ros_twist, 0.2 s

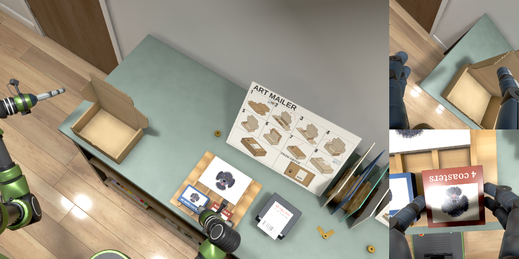R 532 -214 834, 38 1 -93, 1 -100 0, 82, tips 0 -50 145, 12 49 146, -12 50 146. L 498 541 1020, 73 14 -67, 52 -76 40, 126, tips 0 75 145, 12 -74 146, -12 -74 146. Base. Camera 227 -335 2207, 36 26 -90, 58 -81 0

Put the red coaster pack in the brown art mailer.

right_twist: {linear: {x: 0.000, y: 0.000, z: 0.000}, angular: {x: 0.00, y: 0.00, z: 0.00}}
right_gripper: {position: 0.064}
right_thumb: {thumb_x: 0.000, thumb_y: 0.084, thumb_z: -0.005}
right_index: {index_x: 0.000, index_y: -0.069, index_z: 0.000}
right_middle: {middle_x: 0.000, middle_y: -0.072, middle_z: 0.000}
left_twist: {linear: {x: 0.000, y: 0.000, z: 0.000}, angular: {x: 0.00, y: 0.00, z: 0.00}}
left_gripper: {position: 0.126}
left_thumb: {thumb_x: 0.000, thumb_y: 0.000, thumb_z: 0.000}
left_index: {index_x: 0.000, index_y: 0.000, index_z: 0.000}
left_middle: {middle_x: 0.000, middle_y: 0.000, middle_z: 0.000}
cmd_vel: {linear: {x: 0.000, y: 0.000}, angular: {z: 0.00}}
